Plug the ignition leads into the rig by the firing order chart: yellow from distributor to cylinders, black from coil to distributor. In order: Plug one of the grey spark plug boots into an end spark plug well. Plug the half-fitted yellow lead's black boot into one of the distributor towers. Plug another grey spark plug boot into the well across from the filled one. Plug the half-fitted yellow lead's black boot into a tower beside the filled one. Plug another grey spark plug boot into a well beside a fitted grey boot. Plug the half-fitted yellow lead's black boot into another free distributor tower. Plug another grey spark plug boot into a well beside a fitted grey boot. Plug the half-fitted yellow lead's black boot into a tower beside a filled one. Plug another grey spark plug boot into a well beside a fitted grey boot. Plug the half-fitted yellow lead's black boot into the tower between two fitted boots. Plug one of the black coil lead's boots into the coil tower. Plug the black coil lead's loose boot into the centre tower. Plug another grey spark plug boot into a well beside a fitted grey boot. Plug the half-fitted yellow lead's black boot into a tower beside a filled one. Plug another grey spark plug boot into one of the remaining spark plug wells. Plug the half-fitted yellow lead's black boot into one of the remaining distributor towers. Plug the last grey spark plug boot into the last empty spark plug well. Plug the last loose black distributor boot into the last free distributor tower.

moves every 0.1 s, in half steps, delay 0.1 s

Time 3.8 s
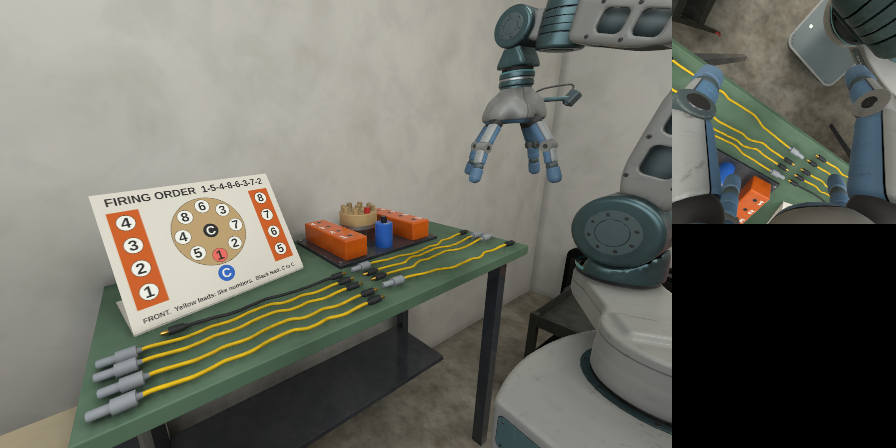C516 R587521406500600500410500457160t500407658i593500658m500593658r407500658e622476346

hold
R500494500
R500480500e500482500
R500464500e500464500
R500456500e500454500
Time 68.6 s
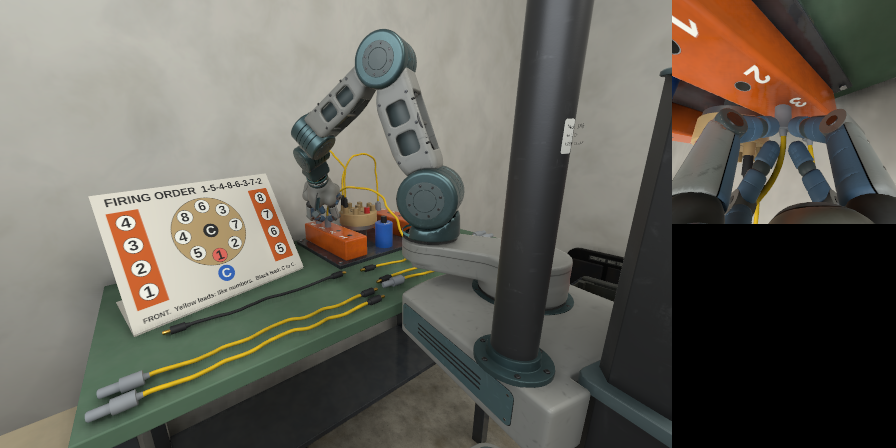C516 R489558484509576565438454563022t500480658i520500658m500521657r479500657e524467405

R497458459r500500499
R505456452498498499500r502500500
R529466443489488491500m500499500
R557478434477478483500r502500500
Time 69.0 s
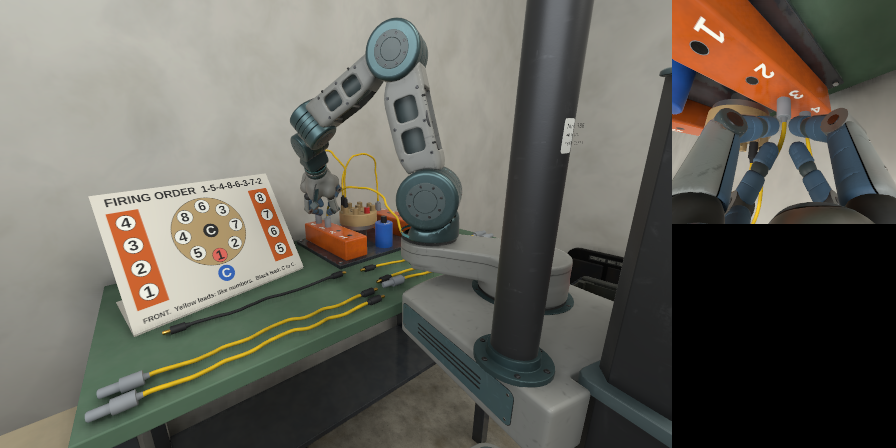C516 R489550477508576565437454562023t500480658i521500657m500521657r478500657e530465398

R576484436468468479500
R584486442463460476500
R589486446460454477500
R591486450459452479500
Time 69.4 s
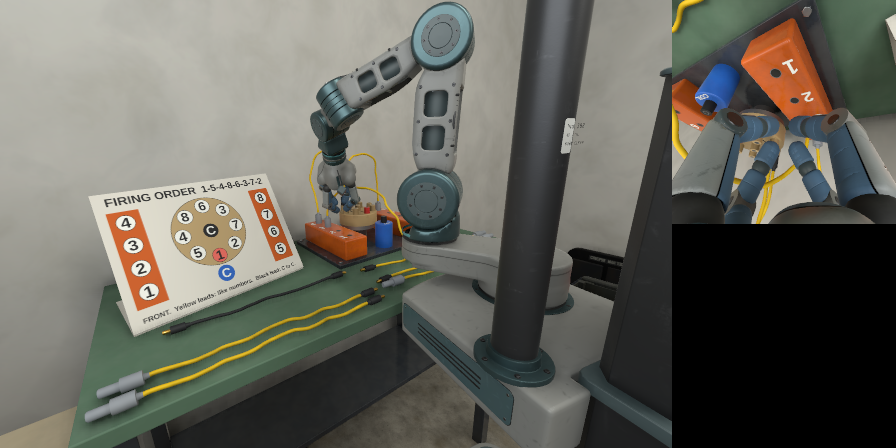C516 R503546463507586550419475553022t500479658i521500657m500521657r479500657e549463391

R596486454458450481500
R599488457458450485500
R602490461458448490500
R604492466461450493500
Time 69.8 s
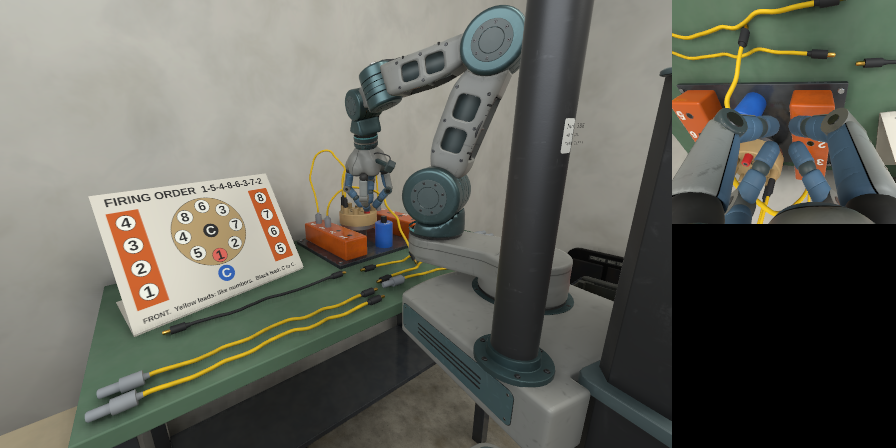C516 R522543452505597526403498524022t500479658i521500657m500521657r479500657e568467387

R598498474465454495500e537512482
R588502481470462497500
R571506489478474499500
R553508494488486501500
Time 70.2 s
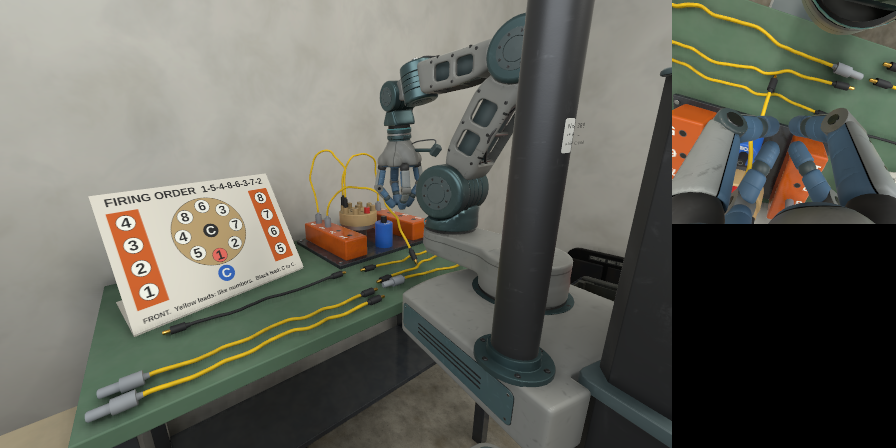C516 R542543445503600503400503491022t500479658i521500657m500521657r479500657e578471382

R529506498496494500500
hold
hold
hold
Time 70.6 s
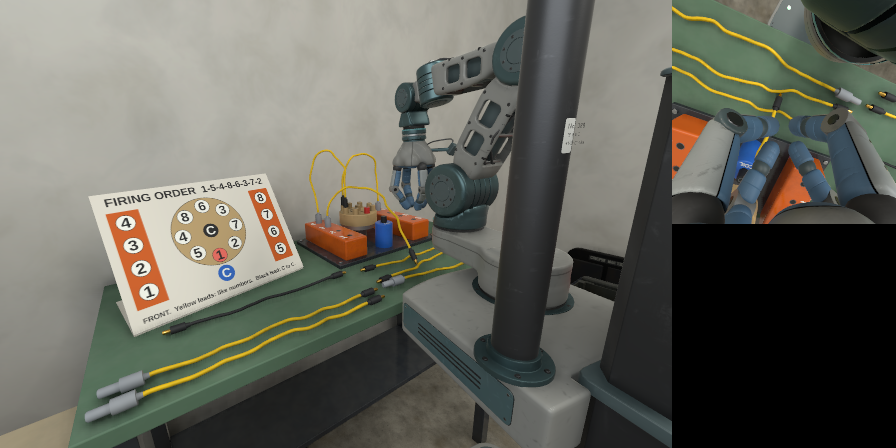C516 R549544444503600498401502484022t500479658i521500657m500521657r479500657e579471381

hold
R501516503502510501500t500498500i502500500m500502500r498500500
R502534505502518501500
R501534507501518503500
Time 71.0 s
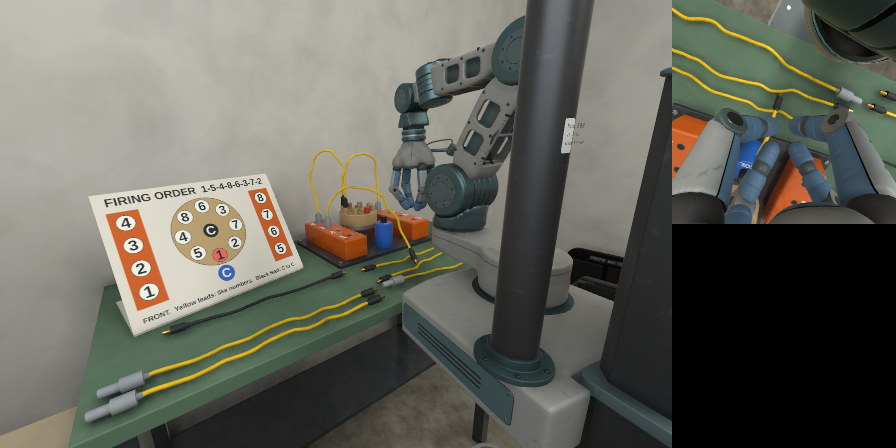C516 R549545445503600498401502487022t500479658i521500657m500521657r479500657e579471381

R500526504501514503500
R501524503504512502500
R500524504504512502500
R501522507502512501500e529494524
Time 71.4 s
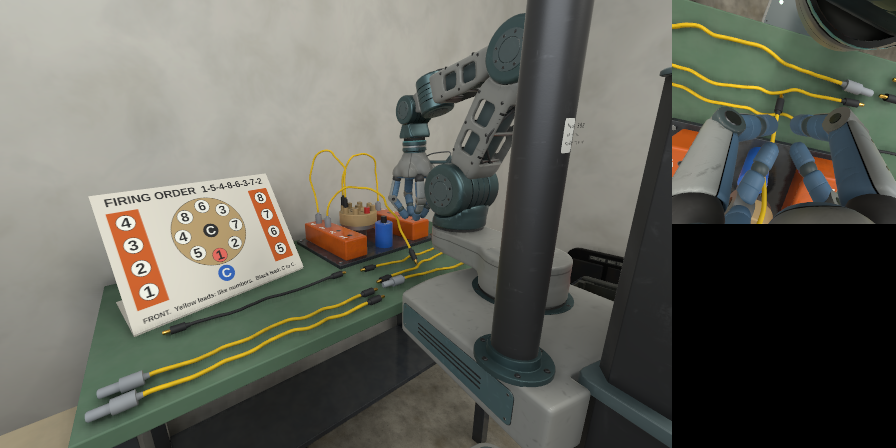C516 R549551446501600499400501498026t500478658i522500658m500523657r478500657e577471382

R501522507502512501500e574488549
R504528506501516503500e592482569
R503538503503520503500e574480569
R500542504503522503500e546480558
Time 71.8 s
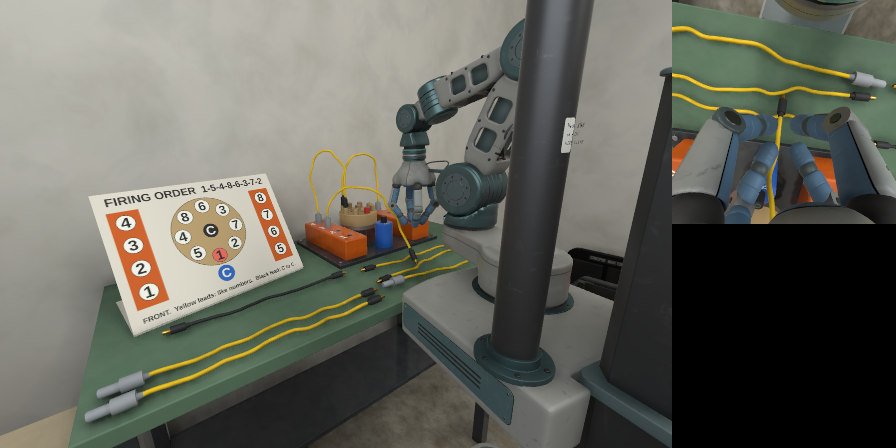C516 R550557447501600501400501508026t500478658i523500658m500523657r478500657e588468391

R500544504503520503500e521482549
R499550506503516503500e503484546
R499554506503510503500e491488544
R497550505501504503500e484492539
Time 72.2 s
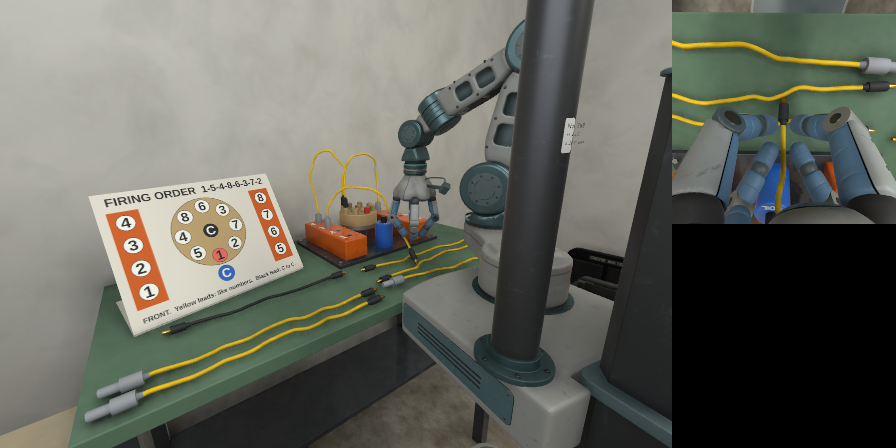C516 R550567448499600503403499522026t500478658i523500658m500523657r477500657e594464403

R497536505t500505500i495500500m500496500r505500500e484496530
R498518504e492498516
Rt500505500i495500500m500496500r505500500e501500507
Rt500505500i495500500m500496500r505500500
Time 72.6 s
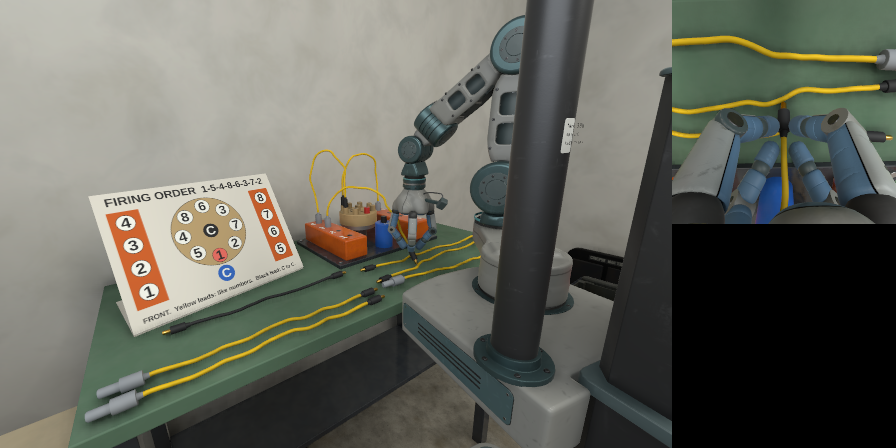C516 R549575449498600503403498524020t500481658i520500658m500520657r480500657e591463409

Rt500505500i495500500m500496500r505500500
R500500500t500505500i495500500m500496500r505500500
Rt500506500i495500500m500495500r506500500
Rt500506500i495500500m500494500r507500499
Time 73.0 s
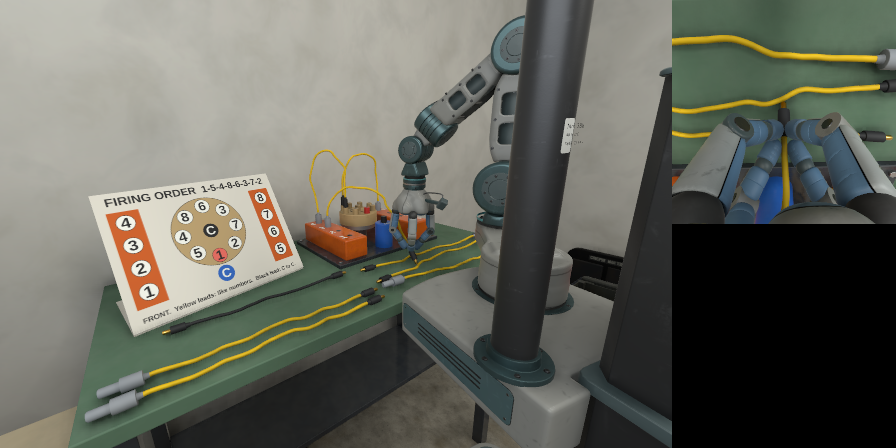C516 R549574449498600503403497524012t500487658i514500658m500518658r484500658e591463409

Rt500506500i494500500m500493500r502500499
Rt500507499i494500499m500497498
Rt500508499i493500499m500497498
Rt500508498i491500498
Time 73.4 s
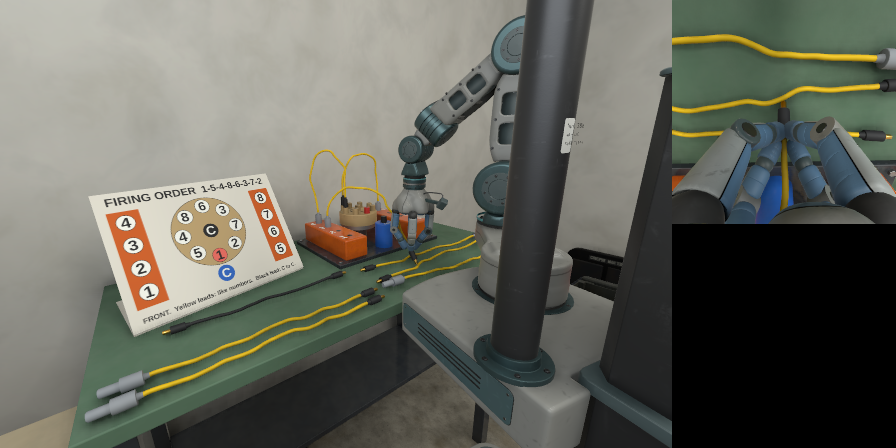C516 R549574450498600503403497524007t500491659i512500659m500516660r484500659e591463409

hold
Rt500508496i491500495m500493497r507500497
Rt500512494i486500492m500488495r512500495
Re506500507
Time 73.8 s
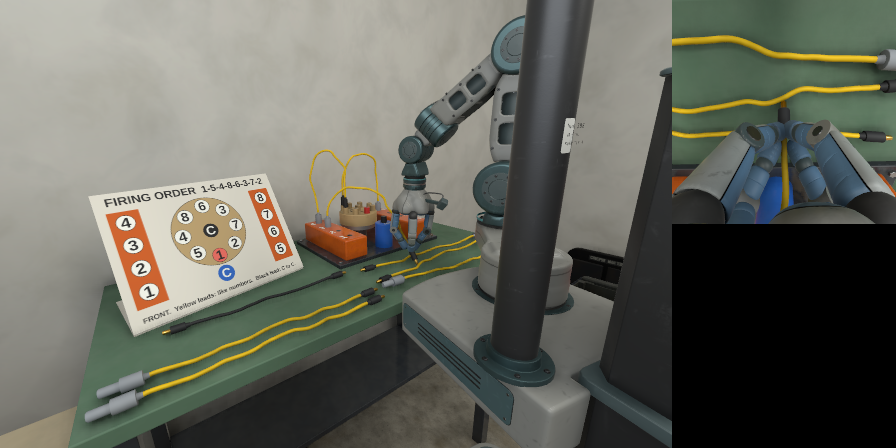C516 R549574449498600503403497524006t500492660i511500661m500517659r484500659e591463409

hold
Rt500511494m500489495
hold
hold
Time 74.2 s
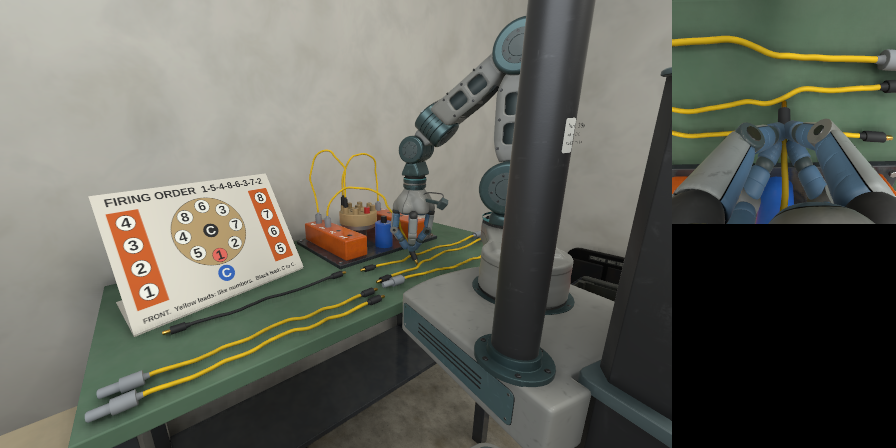C516 R549574449498600503403497524004t500492660i511500660m500516659r485500659e592463410

R498494504
R492478514e509502504
R486456526502500501500
R485430537505500503500
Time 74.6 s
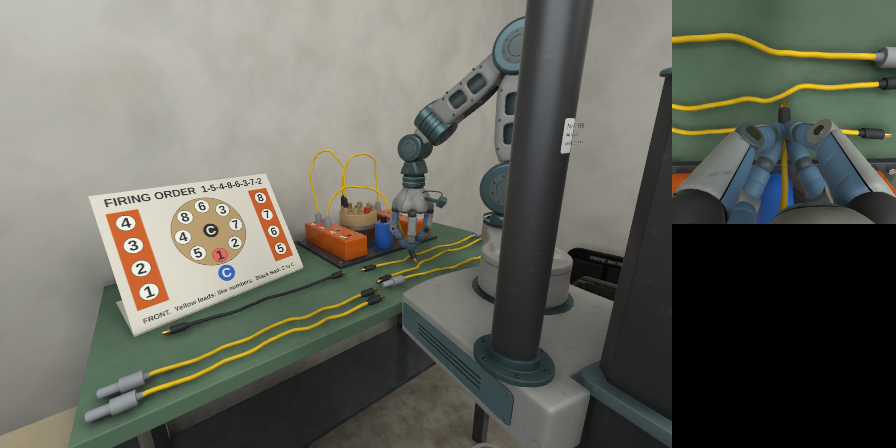C516 R549573450498600503403498524004t500492660i511500660m500516659r485500659e593463410

R478412552511500505500
R474402565517498510500
R470400579523498513500
R465408592525498512500
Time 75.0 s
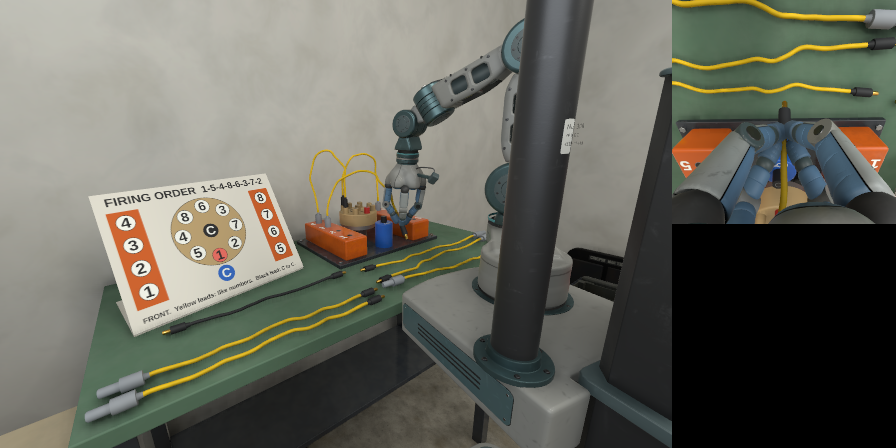C516 R544555461494599510403492523004t500492660i511500660m500515659r485500659e596463408

R458422602527498513500
R453440613529498513500
R450456618529498513500
R448476623529498513500
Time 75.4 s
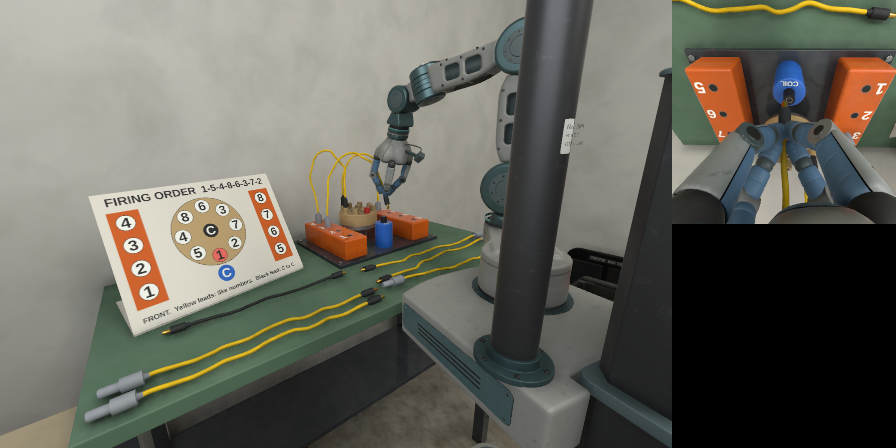C516 R537540479486596526404480519004t500492660i511500660m500515659r485500659e592463411

R449492622528500515500
R455508612526500514500
R463516595524498511500
R469518572515498507500
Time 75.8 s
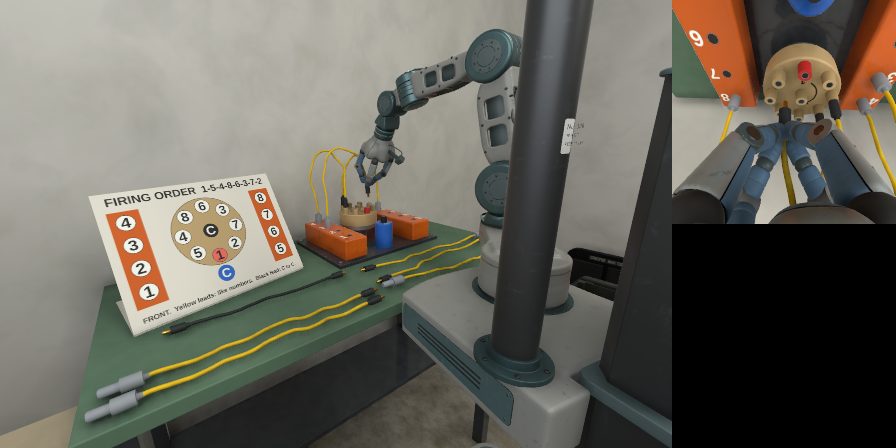C516 R525536508476586545407467513004t500492660i511500660m500515659r485500659e583465421

R480514548507500503500
R491510524
hold
hold
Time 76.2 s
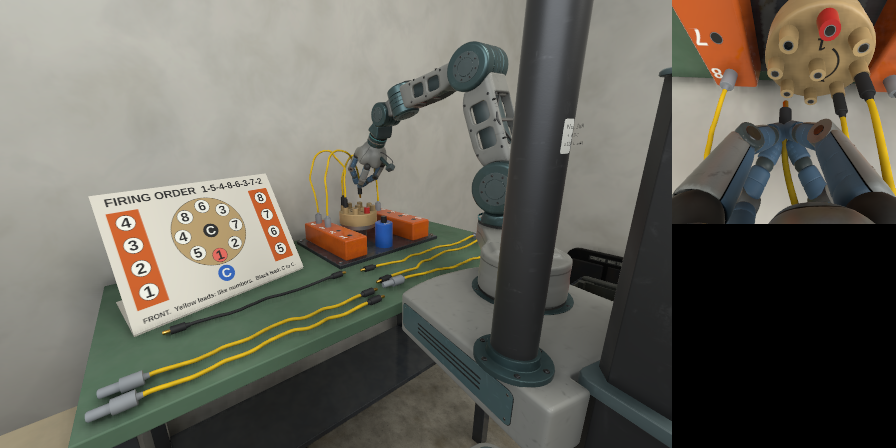C516 R521539519473582550407464510004t500492660i511500660m500515659r485500659e578467428

R499500497502500501500
R500500500
hold
hold
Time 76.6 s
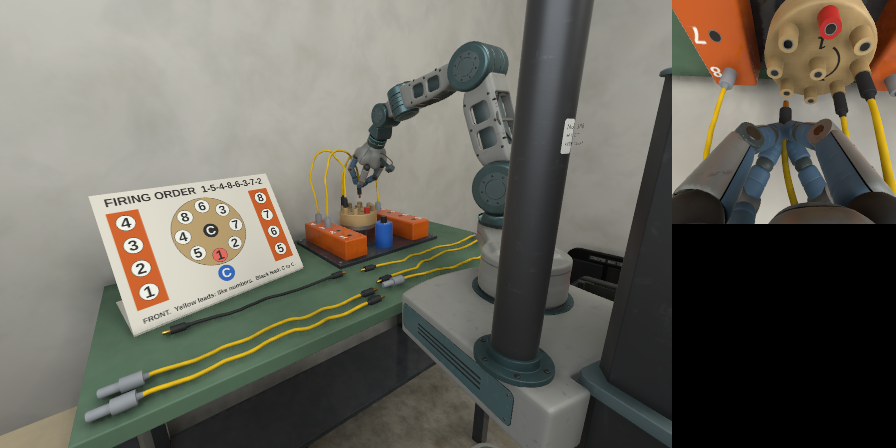C516 R521539519473582551408463510004t500492660i511500660m500515659r485500659e578467428

hold
hold
hold
hold
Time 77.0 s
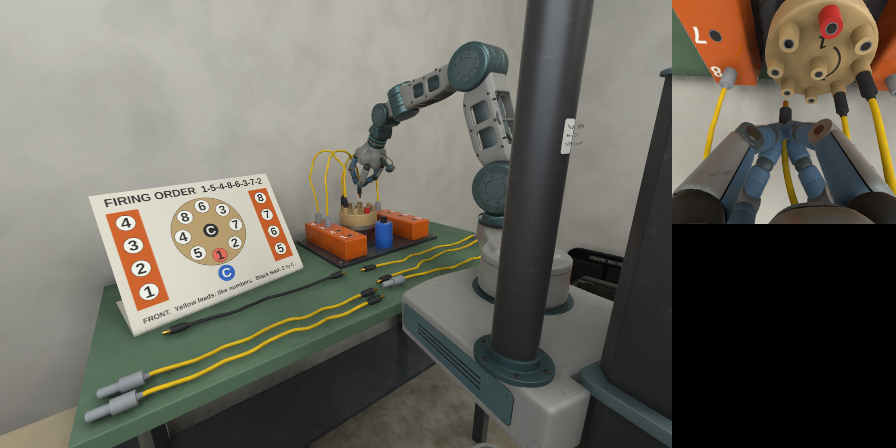C516 R521539519473582551408463510004t500492660i511500660m500515659r485500659e578467428

hold
R500502500
R501512498501500503500
R501522498502500505500
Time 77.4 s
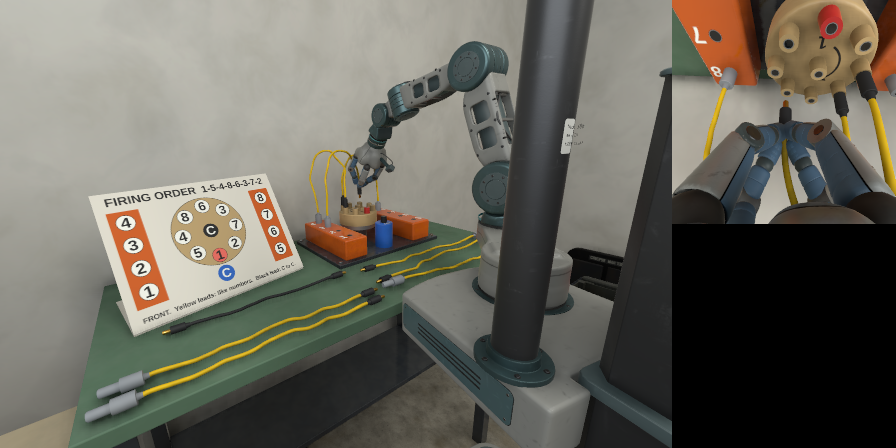C516 R521539519473582551408463510004t500492660i511500660m500515659r485500659e578467428

R501522498500500504500
R500520500
R500518500
R501520498
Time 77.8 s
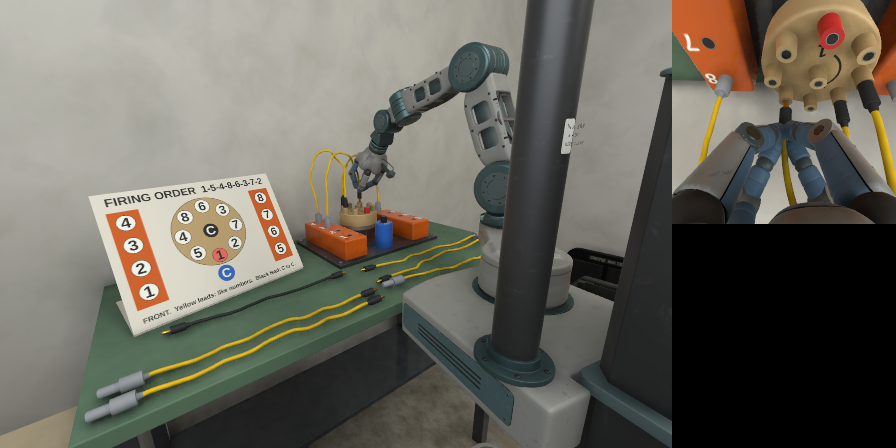C516 R521543519471581551409461510004t500492660i511500660m500515659r485500659e578468429

R501524498
R501528498
R502530496
R503534497
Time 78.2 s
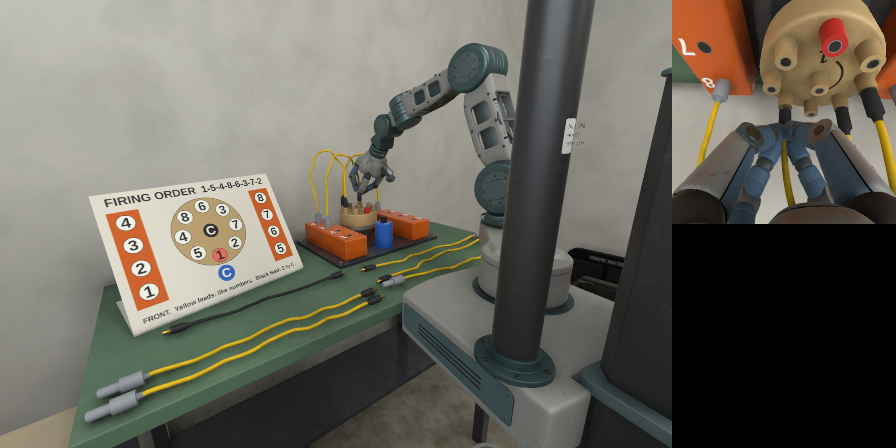C516 R521545519470580552409460509003t500493660i511500660m500515659r485500659e578468429

R503534499
Ri486500493m500489495r511500495
R501524498
hold
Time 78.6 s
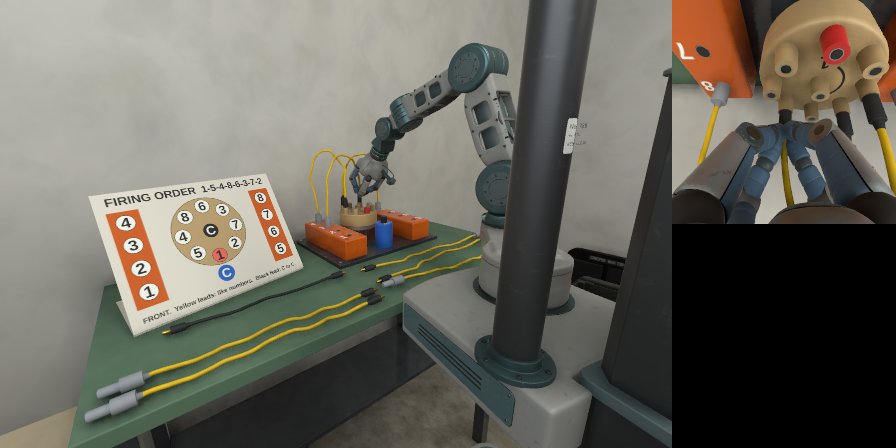C516 R521547519470579553409459509003t500493659i511500660m500515658r485500658e578468429

hold
R500512500498500499500t500508495i488500493m500491495r509500495
R500502500500500500500t500499497i497500496m500497497r503500497
R500500500t500489499i506500497m500503499r497500499
Rt500486499i509500498m500505499r495500499
Rt500490500m500505500r495500500
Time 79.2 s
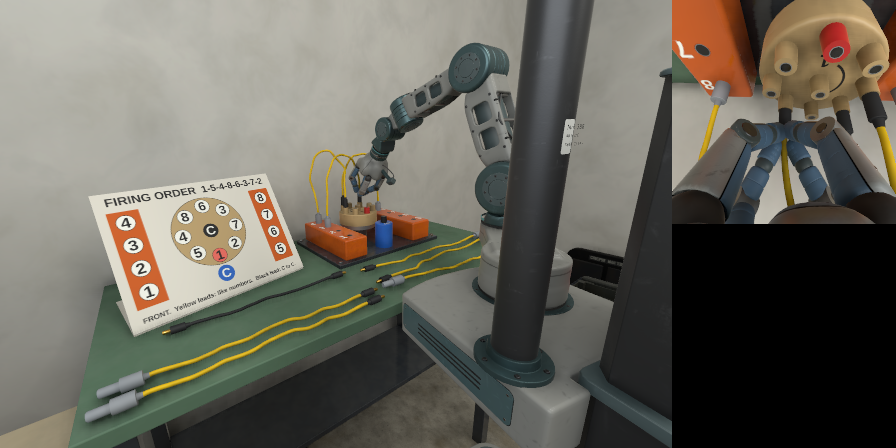C516 R521547519470579553409459509008t500490658i513500658m500517658r484500658e579468429

R501496498t500495499r496500500
R507482490m500501500r498500500
R515466476
R525456465501500498500r501500500
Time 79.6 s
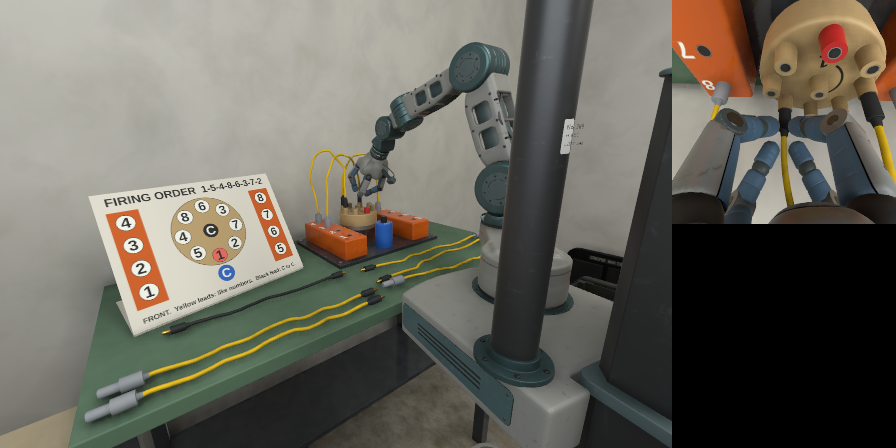C516 R521545518470579553409459509022t500480657i520500657m500521658r479500658e579467428

R537458458501496494500
R559478457503488479500
R579498457506482463500
R581510462507476451500
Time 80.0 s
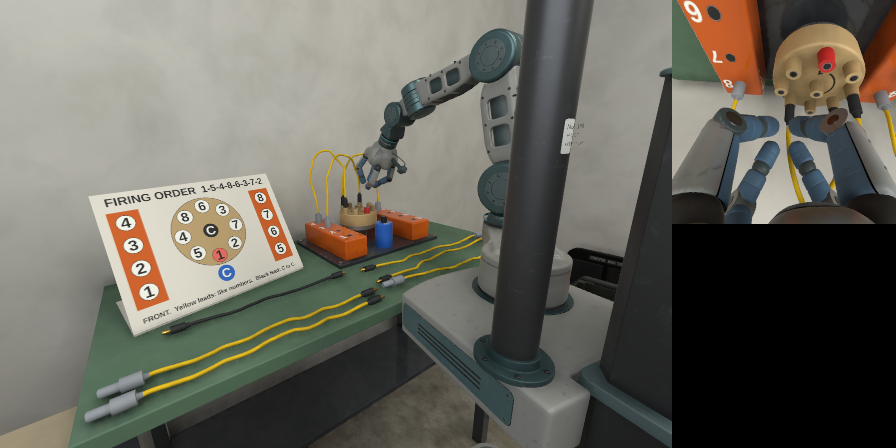C516 R528538511471580553408462507022t500479657i520500657m500521657r479500657e587464418

R575516466508470444500
R572518467504468443500
R573520470501468441500
R575522471497470439500
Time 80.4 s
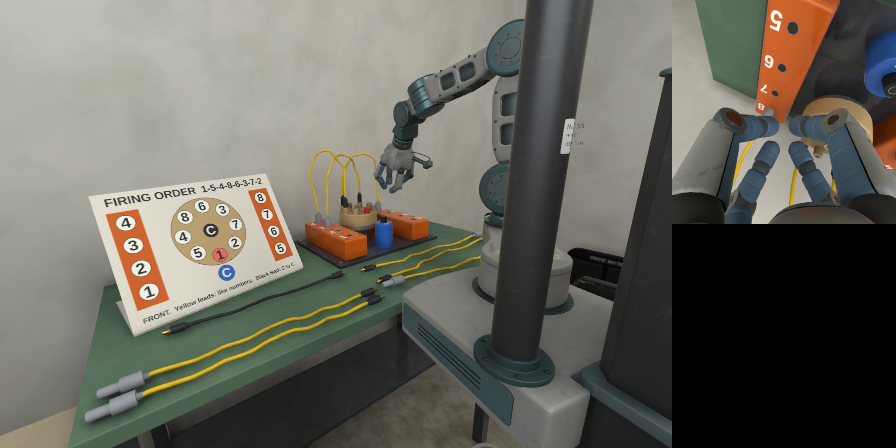C516 R547541502493584554401502484022t500479657i520500658m500521657r480500658e591464412

R574526472494470440500
R574528472490468440500
R574530472487468441500
R575534475485470442500
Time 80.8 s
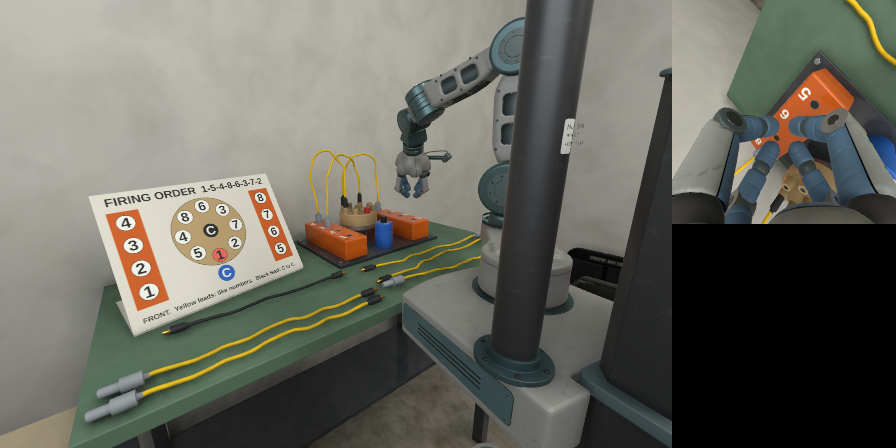C516 R563546496516584552417540462022t500479657i520500658m500521657r480500658e591463411

R574536477482470443500
R576542478478472443500
R575546480475472444500
R572552482472474445500
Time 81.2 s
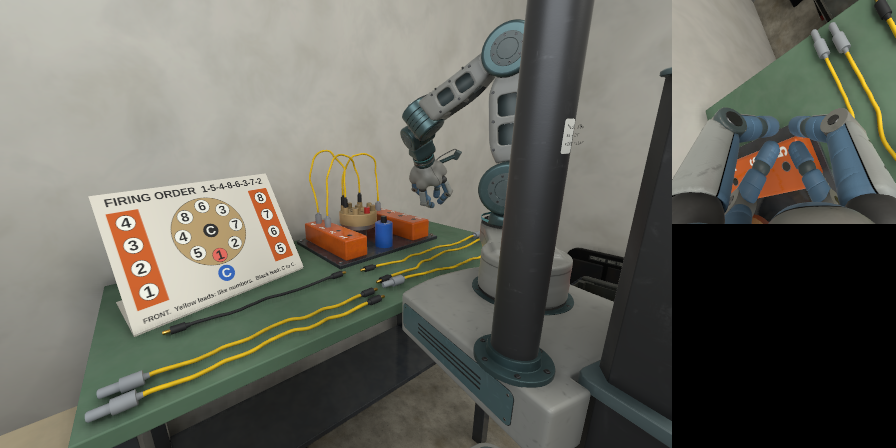C516 R580553491539579548449561439022t500479657i520500658m500521657r480500658e587464414

R572556482471476447500e454520547
R566560486473478454500e458530549
R560560490475482464500e460534548
R545554492482490476500e469528539
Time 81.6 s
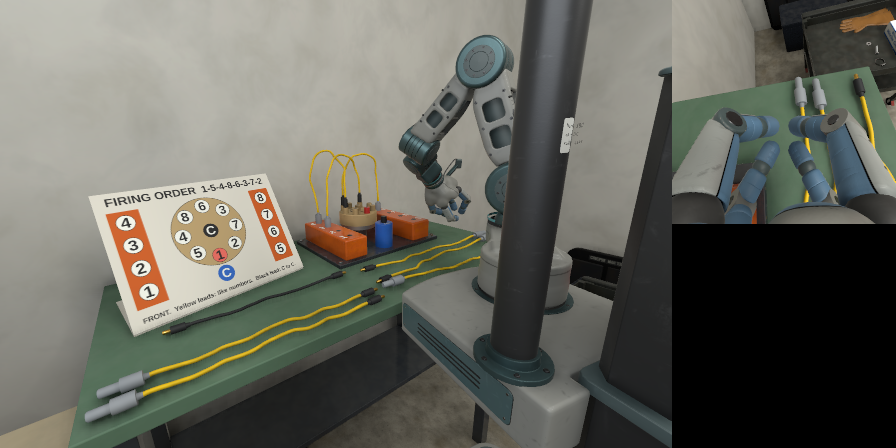C516 R594563487557571542482561422022t500479657i520500658m500521657r480500658e578468423

R533542495491496487500e484522526
R519522498497498497500
hold
R498500499
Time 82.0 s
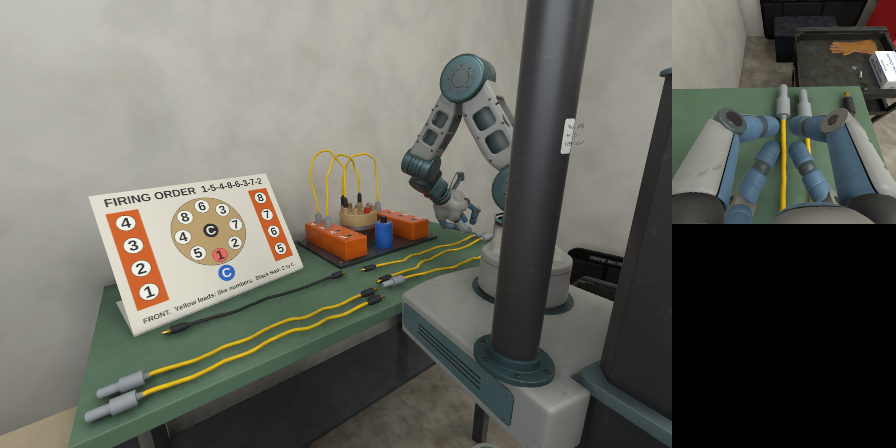C516 R604573486565566539497553415022t500479657i520500658m500521657r480500658e574473429

hold
hold
R510510507t500498500i502500500m500502500r498500500
R518522513
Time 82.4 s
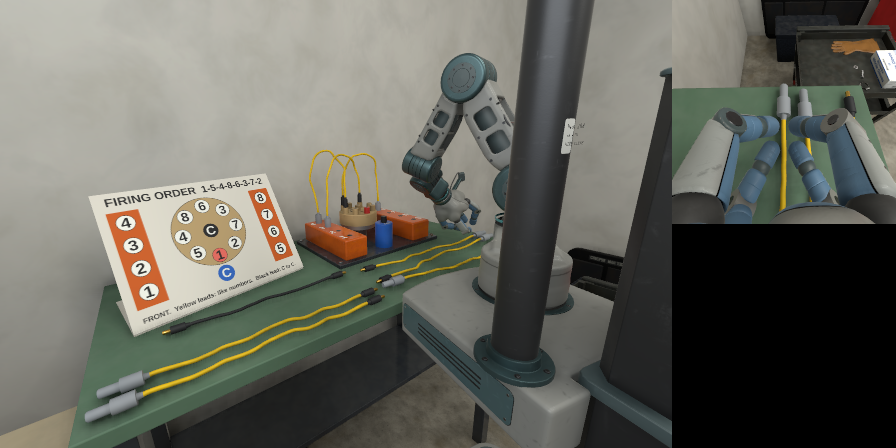C516 R603573486564566539497553415022t500479657i520500658m500521657r480500658e574473429

R526530516
R527530517
R526528516
R521524512t500504500i495500500m500495500r505500500
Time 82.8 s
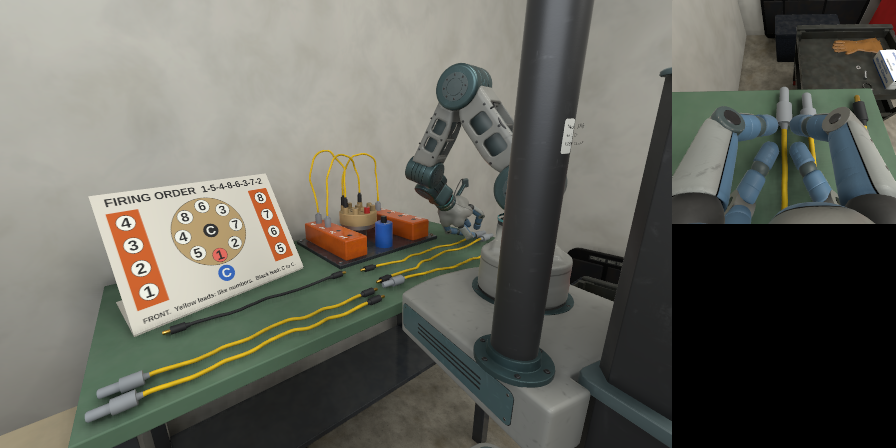C516 R608579489564566539496553415026t500478657i522500658m500522657r478500658e574476434

R512514508500500500500
Rt500504500i495500500m500495500r505500500
Rt500504500i495500500m500495500r505500500
Rt500504500i495500500m500495500r505500500
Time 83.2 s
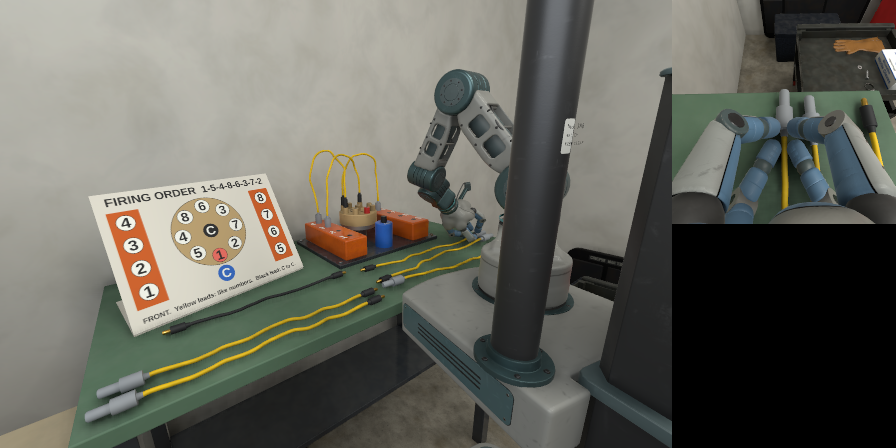C516 R611582491564566538496553415017t500482657i518500658m500518658r483500658e574478437

Rt500504500i495500500m500494500r506500500
Rt500504500i495500500m500493499r507500499
Rt500504500i495500500m500492499r508500499
Rt500504500i495500500m500491498r509500498
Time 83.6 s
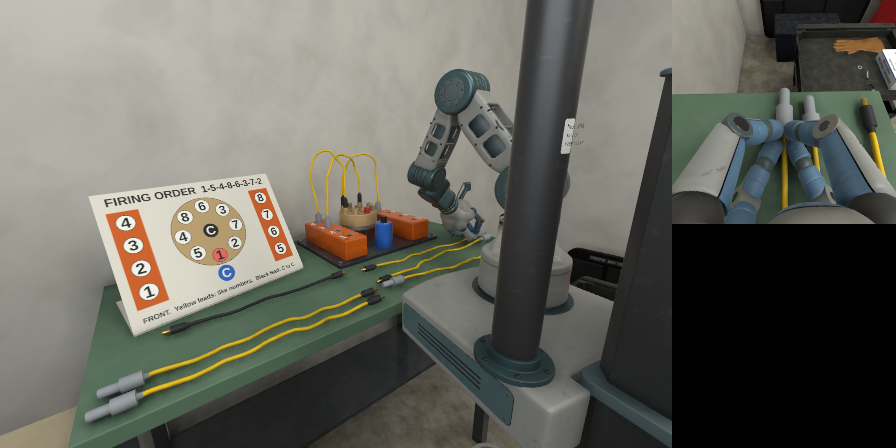C516 R611582491564566539496553415010t500486657i512500658m500516659r484500659e574478437

Rt500505500i494500500m500496498r504500498
R500502500t500505500i493500499
Rt500506499i492500498
R500504500t500507499i492500498
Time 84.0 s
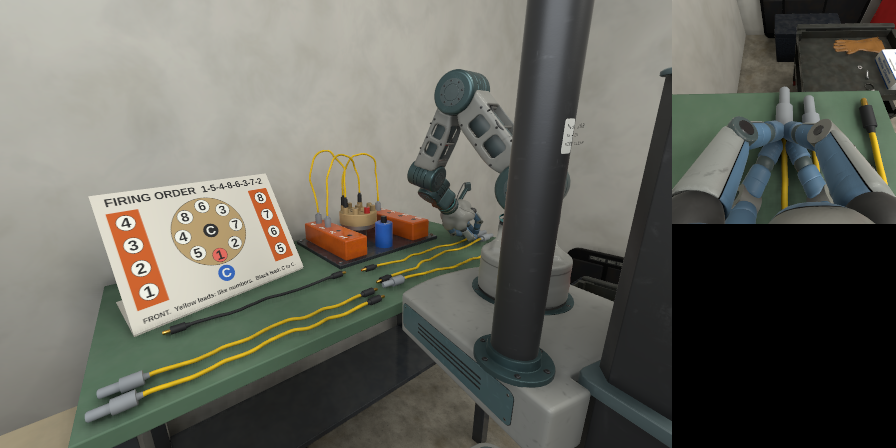C516 R611582491564566539496553415008t500489659i510500660m500516660r485500660e574478437

R500504500t500508499i492500498
R500504500t500509498i494500497
R500506500t500509495i486500493m500488495r512500495
R498506499t500511494i483500492m500485494r515500494
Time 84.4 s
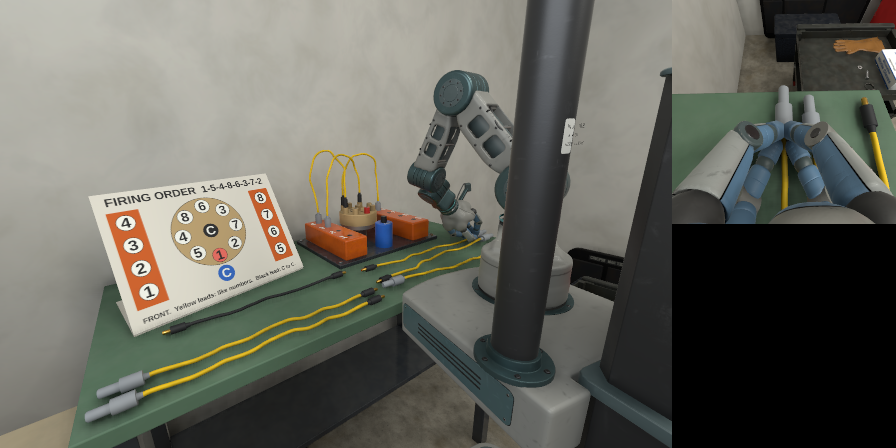C516 R611583491565566539496553415006t500490661i510500661m500516659r485500659e574479438

R498508499m500486494
hold
hold
hold
